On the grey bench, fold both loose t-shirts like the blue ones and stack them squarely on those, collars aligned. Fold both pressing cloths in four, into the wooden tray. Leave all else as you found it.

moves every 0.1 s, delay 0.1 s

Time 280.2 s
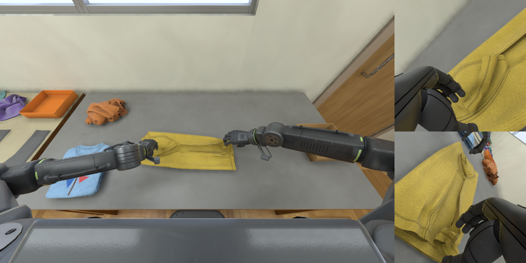C555 R542635327497597526402492520044t512511604i518568605m503568605r489568602l477570592e618564271 L451635317500600500496500400041t512487604i518434606m503434605r489433602l477432592e380576266 E500554

R510489495495511502500t501499500i500501500m500501500 L490489500500508500500t500501500i500499500m500499500l500499500
R510490495495511501500 L490489501500509500500
R511490496495511501500r500501500l500501500 L489490501500508500500t500501500r500499500l500499500
R512491496495510501500 L488490502500508500500
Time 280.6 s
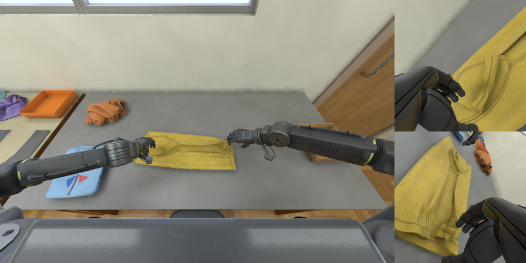C555 R546632325498598520406492532045t513511604i518568605m503569605r489568602l477570592e621562267 L448631317500600500486500401043t512488604i518433606m503433605r489433602l477431592e377571263 E500554

R513491496495510501500t500499500 L487490503500508500500t501501500i500499500m500499500r500499500l500499500
R513491496495510501500 L487491504500508500500
R513491496495510501500 L486491504500508500500t500501500i500499500r500499500l500499500
R513491497495510501500 L486492505500508500500t500501500
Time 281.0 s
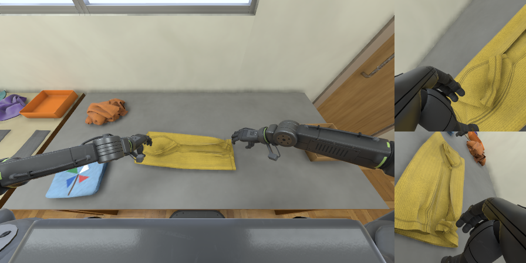C555 R550629324499599514411493545046t513510604i518568605m503569605r489569602l477571592e623560262 L443628319500600500475500403044t513489604i518432606m503432605r489432602l477430592e374565258 E500554

R514491497495509502500i500501500m500501500 L485492506500508500500t500501500i500499500m500499500r500499500
R515492497495509502500 L485493507500508500500t500501500
R515492497496509501500 L485493507501508500500t500501500i500499500r500499500l500499500
R515493497496509501500 L484494508501507500500
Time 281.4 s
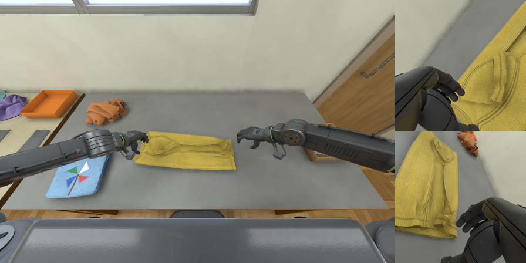C555 R555626323498600508416494554047t513510604i518569605m503569605r489569602l477571592e625558258 L438626321500600500467500406046t513490604i518431606m503431605r489431602l477429592e372561255 E500554

R515493498496509501500t500499500r500501500l500501500 L484494509500507500500t500501500i500499500m500499500r500499500
R515493498496509501500 L484495510500507500500
R514494498496508501500 L485495510500506500500
R510496499 L489497507
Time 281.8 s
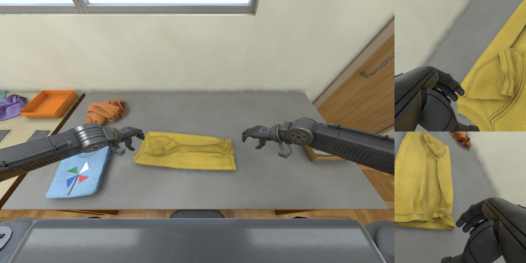C555 R560624322498600504422496563048t513509604i518569605m503569605r489570602l477572592e626556254 L433624324500600500459500409047t513491604i518431606m503430605r489430602l477428592e372559253 E500554

L494498504501502500500
hold
hold
R500499499 L500499499500500500500
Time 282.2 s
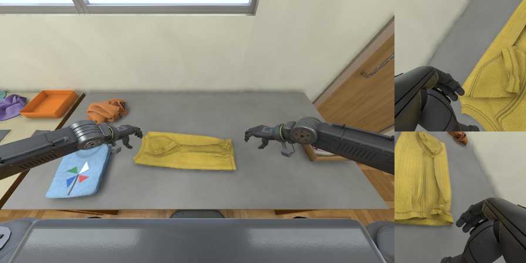C555 R561624322497600503424496564048t513509604i518569605m503569605r489570602l477572592e626556254 L431624326500600500457500410048t513491604i518431606m503430605r489430602l477428592e372558253 E500554

hold
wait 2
R499500498 L507500500500502500500
R498500497500498500500 L515500501500505500500
R496500496500497500500 L523500502500507500500
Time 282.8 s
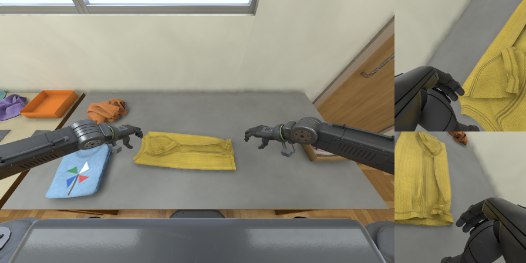C554 R561624322497600503423496564048t513509604i518569605m503569605r489570602l477572592e626556254 L433624326500600500456500410048t513491604i518431606m503430605r489430602l477428592e372559254 E500554

R495500495500496500500 L528500503500509500500
R494500494500495500500 L532500504500510500500
R494501493500495501500 L535499504500511500500
R493501493500494501500 L539499504500512500500e512512529
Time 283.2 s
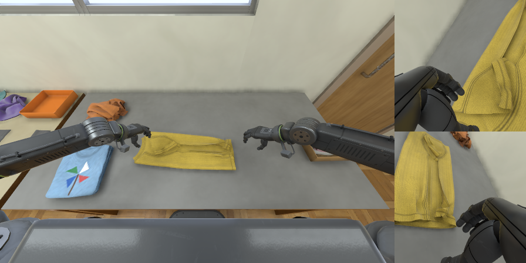C555 R560624321497600502421496561048t513509604i518569605m503569605r489570602l477572592e626556254 L442624327500600500448500415048t513491604i518431606m503430605r489430602l477428592e374562258 E500554

R493502493500494501500 L542499504500513499500e515511532
R492503493500493500500 L544500505500514499500
R492503492500493500500 L546500505500515499500
R491504492500492501500 L548500505500516500500
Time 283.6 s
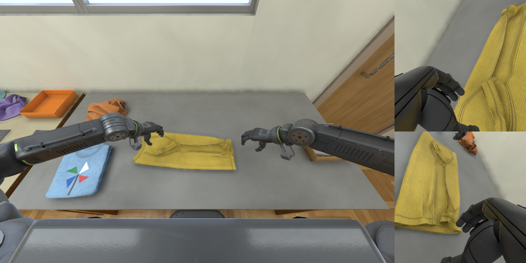C555 R557625319496600502416496555048t513509604i518569605m503569605r489570602l477572592e626557255 L456624329500600500435500424048t513491604i518431606m503430605r489430602l477428592e378566268 E500554

R491504491501492501500 L550500505501516500500
R490505492501492501500 L552500506501517500500
R490506492501492501500 L553500506500517500500
R490506492500491501500 L553500506500517500500
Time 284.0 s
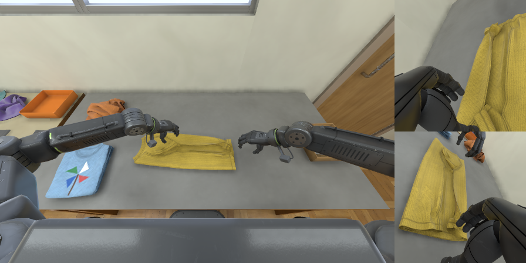C555 R554627316495600503411494546048t513509604i518569605m503569605r489570602l477572592e625558256 L474624331500600500421499439048t513491604i518431606m503430605r489430602l477428592e389572283 E500554

R490507491500491501500 L553500505500517499500
R489507491500491500500 L553501505501518499500
R489508491500492500500 L552501505501518499500e541504532
R489508492500492500500 L552501505501517500500e543502530
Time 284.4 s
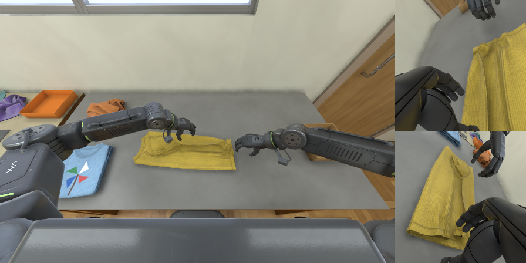C555 R550629313494600502407494537048t513509604i518569605m503569605r489570602l477572592e624559258 L492625333500600500410500456048t513491604i518431606m503430605r489430602l477428592e402575294 E500554

R489508492500492501500 L551502504500515500500e545502528
R489508493501492501500e496503510 L550504504500513501500
R489508492501492501500 L549508504500511501500
R490509493501492501500 L547511504501510501500
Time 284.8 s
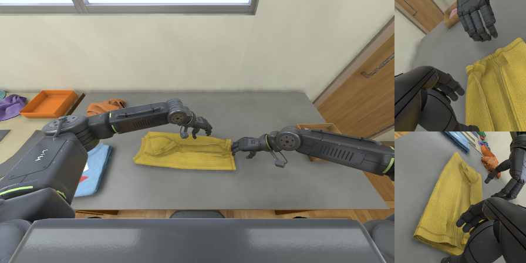C555 R547632312494600502405493529048t513509604i518569605m503569605r489570602l477572592e623560260 L507626334499600499405499470048t513491604i518431606m503430605r489430602l477428592e413575301 E500554

R490510493500492500500 L545514504501510500500
R490511493500492500500 L543517503501509500500
R490511493500493500500 L540518503500509501500
R490512494500493500500 L538519502500508501500
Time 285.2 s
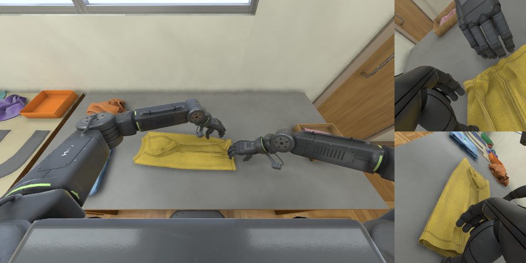C555 R544636309493600502402493519048t513509604i518569605m503569605r489570602l477572592e621563264 L524632336497600499402497483048t513491604i518431606m503430605r489430602l477428592e433579306 E500554

R491511495500494500500 L535518502500508501500
R492511495500494500500 L531518502501507500500
R493510495500495500500 L528516502501506500500
R493509496500496500500 L524514502501505500500
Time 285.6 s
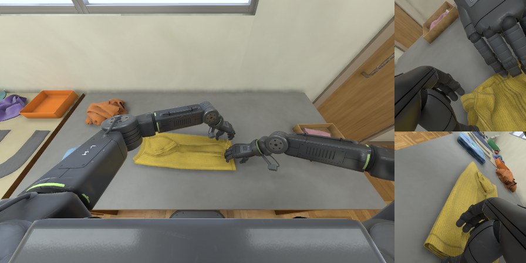C555 R541640308493600501401493512048t513509604i518569605m503569605r489570602l477572592e620565266 L535638337496600499400496491048t513491604i518431606m503430605r489430602l477428592e446581306 E500554

R494507497500497500500 L520511501500504500500
R496504497 L513507500500503500500
R497502498
hold
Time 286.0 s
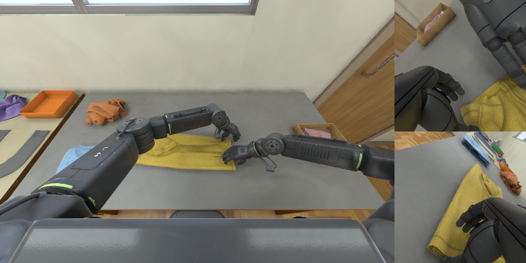C555 R540642307493600501401492510048t513509604i518569605m503569605r489570602l477572592e619566268 L540641337496600499400496495048t513491604i518431606m503430605r489430602l477428592e453583305 E500554

L499500499501500500500
hold
hold
hold
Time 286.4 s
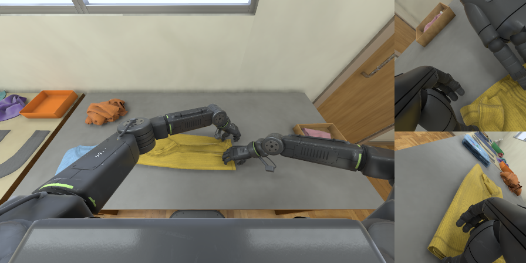C555 R540642307493600501401493510048t513509604i518569605m503569605r489570602l477572592e619566268 L540641337496600500400496495048t513491604i518431606m503430605r489430602l477428592e454583305 E500554

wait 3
L498499499
hold
hold
R498499499
hold
hold
R499501499 L499501499
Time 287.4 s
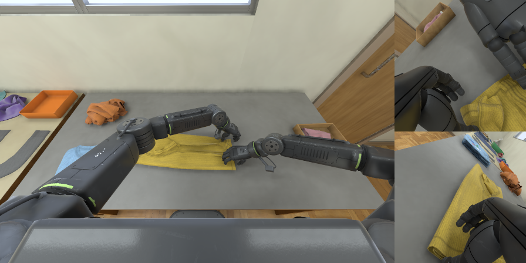C555 R539642307493600501401493510048t513509604i518569605m503569605r489570602l477572592e619566268 L540641337496600500400496495048t513491604i518431606m503430605r489430602l477428592e453583305 E500554

R499504499 L499504499
R499506499 L499507499
R499508499 L500509500
R499509499 L500510500
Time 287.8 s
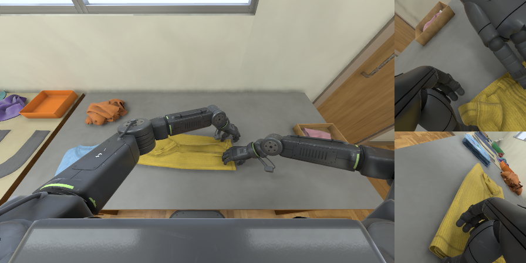C555 R539644307493600501401493510048t513509604i518569605m503569605r489570602l477572592e618567268 L540643337496600500400496495048t513491604i518431606m503430605r489430602l477428592e454583305 E500554

R499509499 L499510500
R498508499 L499509500
R498507499t500502500i500498500m500498500r500498500l500498500 L499508499t500498500i500502500m500502500r500502500l500502500
Rt500505500i500497500r500494500l500493500 L498505499t500495500m501501500r500506500l500506500
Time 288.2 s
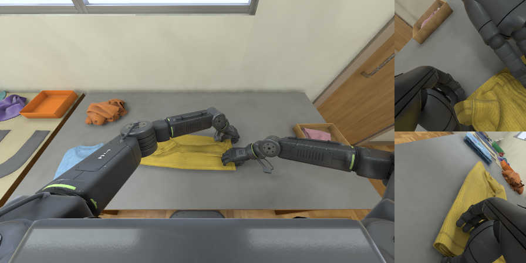C555 R539647307492600501401492510048t513509604i518569605m503569605r489570602l477572592e618568269 L540646338496600500400496495048t513491604i518431606m503430605r489430602l477428592e455585304 E500554

R497502499500499499500t500511499i500495500m500497499r500494500 L497503499t500497500m500502500r500502500l500502500
R496502499t501517498i500492499m500496499r500495500 L496501499t500497500i500501500m500501500r500505500l500505500
Rr500497500l500498500 Lt501492499i500504499m500503499
R496502499t501516497i499491499m500494500r500496500l500496500 L496501499t500496500i500505500m500505500r500503500l500502500
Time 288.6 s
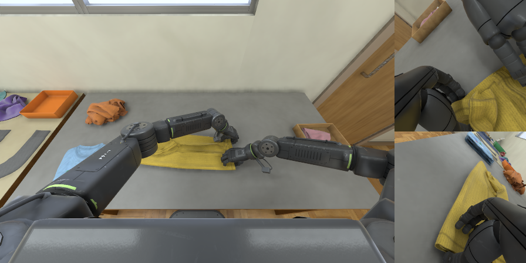C555 R538647308493600501401493509029t513522603i518563604m503565604r489563602l477565592e617569270 L539647338495600500400495495042t512487604i518433605m503433605r489436602l477435592e455586304 E500554

R497501499t501512497i499491499m500493500r500495500l500495500 L496501499t500495500i500503500m500502500r500503500l500502500
R497501499i500491499r500495500l500495500 L496500499500500499500t501488499i500506500m500503500r500503500l500503500
R497501499t500506499i500493499m500494500r500495500l500495500 L496501499t502482496i500509498m500505499r500504500l500504500
R497501500500500500500i500494499m500495500r500495500l500495500 L496501499500500498500t502482496i499509498m500506499r500504500l500504500
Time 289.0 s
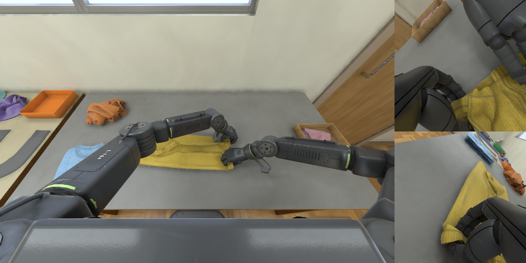C555 R538647308493600501401493509011t514533601i517555604m503558604r489557602l476559592e617569271 L538647338496600500400496495026t513478603i518441605m503437605r489439602l477438592e454586304 E500554

R497501499r500496500 L496500499500500498500t501487496i499508498m500506499r500504500l500504500e495499501
R497501499t500504499i500494499m500496500r500496500l500496500 L496500499500500498500t500492498i500505499m500505499r500504500l500505500
R496500499r500497500 L496499499500500498500t500495499i500505500m500504500r500504500l500505500
Rt501506499i500494499m500496500r500497500l500497500 L496500499t500496500m500504500r500504500
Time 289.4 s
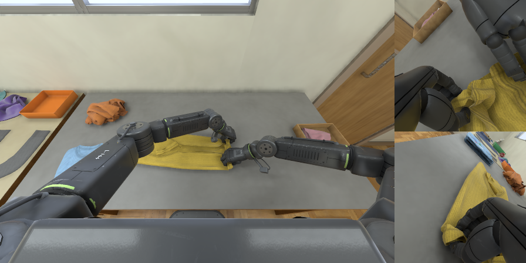C555 R537647308493600501401493509007t513534601i517553604m503555604r489553602l476555592e617570271 L538647338497600500400497495008t514466600i517448603m503443604r489444602l476442592e452586304 E500554

R496501499t501506498i500494499 L496499499500500498500t500496500i500504500m500504500r500504500l500503500
R496501499t501507498i500494499m501496500r500498500l501498500 L496499499t500495499i500505499m500504499r500504500l500503500
R496501499t501508497i500493498r500498500l501498500 L496500499500500498500t500494498i500506498m500504499r500503500l501504500
R496501499m500497499r500498500l500498500 L495500499t500494498m500504500r500503500
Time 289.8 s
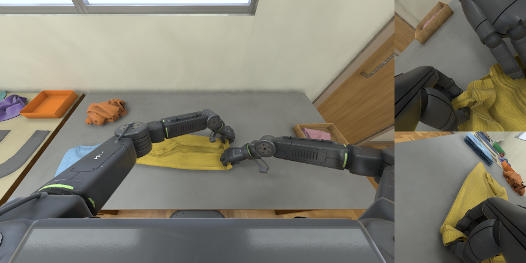C555 R536647308493600501401493509005t514534602i518551604m503552604r489550602l477552592e616570271 L537647338499600500400499495004t514465601i517449604m503447604r489449602l476447592e450586304 E500554

R496501499500500500500t501509497i499493498m500497499r500498500l500498500 L495500499500500498500i500506498
Lt500493498l500501500
Rr500499500l500499500 Li500507498m501503499r500502500l500502500
R498501499t501510497i500492498m500497500r500499500l500499500 L499500499500500499500t500493497
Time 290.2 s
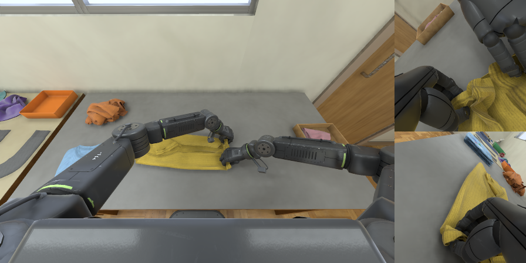C555 R535647308493600501401492509004t514534602i517551605m504551604r489548602l477550592e616570272 L536647338501600500400501495003t514464601i518449604m503448604r489451602l477450592e449587304 E500554

Rl500499500 L499500499500500498500t500493497i499508498m500504499
Rt501510496m500497499r500499500l500499500
Rt501511496i500491497m500496499r500498500l500498500 Lt500492497
Li500508498r500501500l500501500
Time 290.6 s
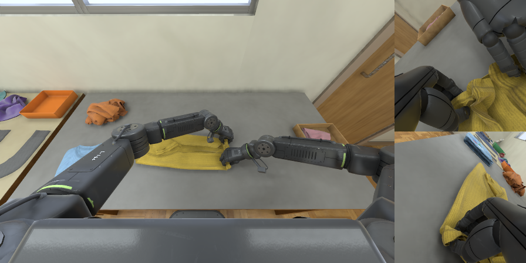C555 R535647308492600501401492509003t514535602i518550605m503550605r489547602l477548592e616570272 L536647338503600500400503495003t514464602i517449605m503449604r489453602l477451592e448587304 E500554

Lm501504499
Ri499490497m500496499r500498500l500499500 Lt501491497i500509497l500501500
Lr500501500l500501500
Li500509497m500504499r500501500
Rt501512495l500499500 Lt500490496l500501500
Rm500496498 Li500510497m500505498r500501500
Ll500501500
Lr500501500
Rm501496499
R499501499 L499500499
R499497499e500495503 L498497499
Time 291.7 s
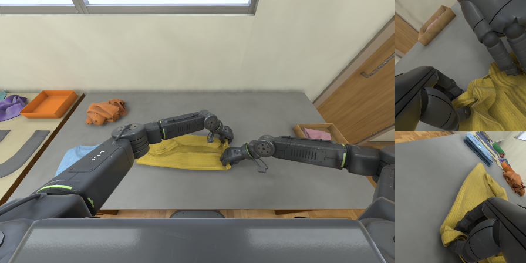C555 R535647308492600501401492509002t514534603i518550605m503549605r489545603l477546592e616570272 L536647338503600500400503495002t514464602i518450605m504450605r489455602l477453592e448587304 E500554

R499493499t501513495e500494503 L498492499t500489496
R498489499500500499500i499490496 L497488500
R497485499500501498500r500499500 L497484500500500501500
R496481499500500497500m500496498l500499500 L497481499m500505498r500501500l500501500
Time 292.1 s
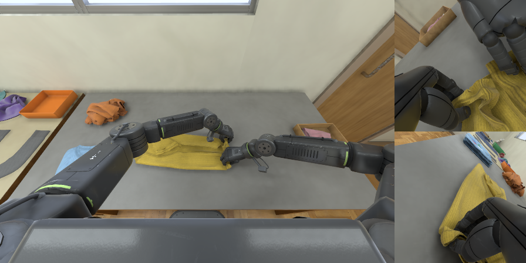C555 R535645308493600501401493509002t513535603i517550605m504548605r489545602l477546592e616568272 L535644338503600500400503495002t514464602i518450606m504450605r489455602l477453592e447586304 E500554

R495479499500500497500i500490497 L496480499i499511496
R494478500500500497500 L495478499
R492478500500500497500 L494477500
R490476500500500497500i500489496r500499500 L492476500500501499500
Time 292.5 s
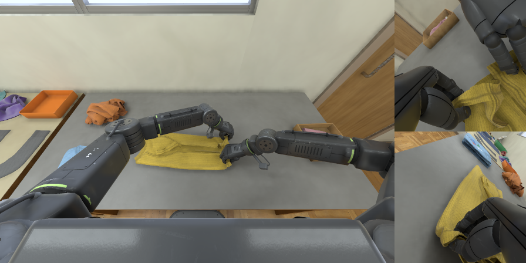C555 R533637308497600501400497509002t513534603i517549606m504548605r489544603l477545592e616565273 L534637338502600500400502495002t514464603i518450606m503450605r489456602l477454592e444583306 E500554

R488475500499500497500 L490475500
R486474500499500497500 L487475500500501499500
R484474500499500496500 L485475500500501499500
R482474500500500496500 L484475500500502498500e482487503
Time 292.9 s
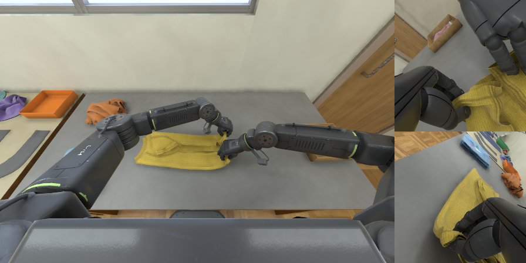C555 R530630308500600500400500509002t514534603i518549606m504548605r489544603l477545592e616563275 L531630338503600500400503496002t514464603i518450606m503450605r489456602l477454592e441580307 E500554

R481476500500500496500 L483475500e482487503
R481478500500500497500 L482477500500502498500
R480479501500500497500 L481478501
R479481501500500497500 L480480501500502498500
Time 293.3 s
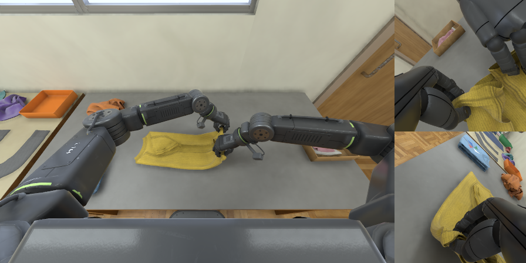C555 R523621309504600499401504509002t514534603i518549605m504548605r489544603l477545592e612560282 L525621339505600500400505498002t514464603i518450606m503450605r489456602l477454592e433575307 E500554

R478482501500500496500 L479482501500502497500
R478484501500501496500 L479484501500502496500
R478485501500501496500e480490522 L479485501500501496500
R478487500500501497500 L479487501500501497500t500489495
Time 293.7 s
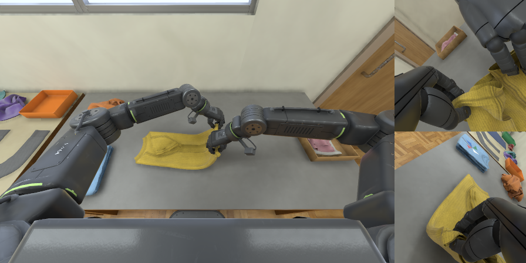C555 R517616309509600499401509510002t514534603i518549605m504548605r489544603l477545592e606558289 L519616339509600500400509500002t514464603i518450606m503450605r489456602l477454592e426574306 E500554

R479489500500500497500m500496498 L480488501500501497500
R480491500500500498500 L481490501499501497500
R482492501500500498500 L482491501499501497500
R483493501500501498500 L484493501
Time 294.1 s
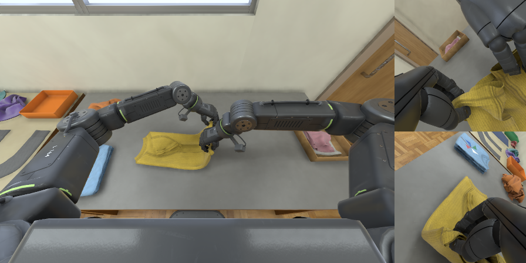C555 R511613310512599499401512510001t514534603i518549605m503548605r489544603l477545592e601556293 L513613340512599500401512501001t514464602i518450606m503450605r489456602l477454592e422574305 E500554

R486494500 L487495501500501498500
L491496500
R495498499
hold
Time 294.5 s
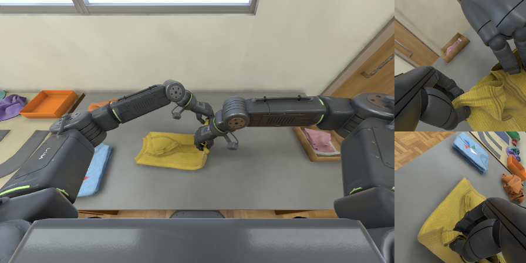C555 R507611310513599499402513511001t514534603i518549605m503548605r489544603l477545592e597556297 L509611340514599500401514502001t514464602i518450606m503450605r489456602l477454592e418574303 E500554

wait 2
R500499499500500499500
hold
L501500499
R500500499
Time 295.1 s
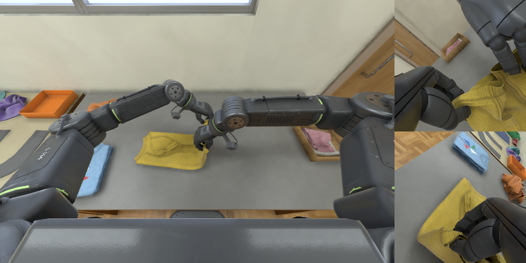C555 R507611310514599499402514511001t514534603i518549605m503548605r489544603l477545592e596555297 L509611340514599500401514502001t514464602i518450606m503450605r489456602l477454592e418574303 E500554

hold
hold
hold
B500501500
B500508500
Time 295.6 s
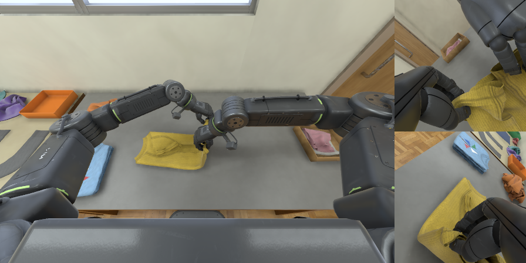C555 R507611310514599499402514511001t514534603i518549605m503548605r489544603l477545592e596555298 L509611341514599500401514502001t514464602i518450606m503450605r489456602l477454592e418574303 E500554

B500521500
B500536500
B500548501
B501556501
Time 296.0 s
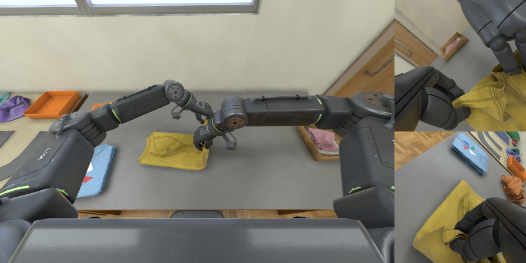C555 R506611310513599499402514511001t514534603i518549605m503548605r489544603l477545592e593555298 L508611341514599500401514502001t514464602i518450606m503450605r489456602l477454592e415574303 E500554

B501558501
B500555501
B500547501
B500535500
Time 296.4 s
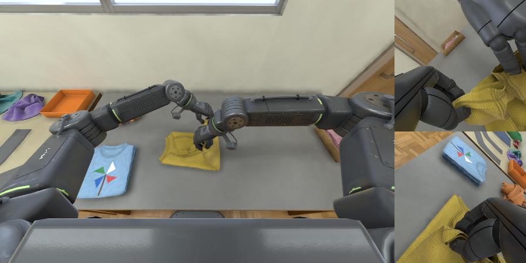C555 R507611310514599498402514511001t514534603i518549605m503548605r489544603l477545592e597555297 L510611340515599499401515502001t514464602i518450606m503450605r489456602l477454592e419574303 E500554

B500520500
hold
hold
hold
